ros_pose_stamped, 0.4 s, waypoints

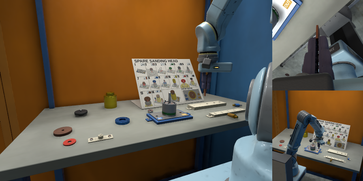R 382 -155 147, 1 -1 -100, -55 -83 0, 2. Camera -29 265 229, 93 -31 -18, -32 -95 -1
pose: {position: {x: 0.3823, y: -0.1549, z: 0.1474}, orientation: {x: 0.957, y: -0.289, z: 0.006, w: 0.004}}
gripper: {position: 0.0020}

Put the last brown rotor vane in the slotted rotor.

pose: {position: {x: 0.4206, y: -0.0735, z: 0.1536}, orientation: {x: 0.920, y: -0.391, z: 0.004, w: 0.003}}
gripper: {position: 0.0000}
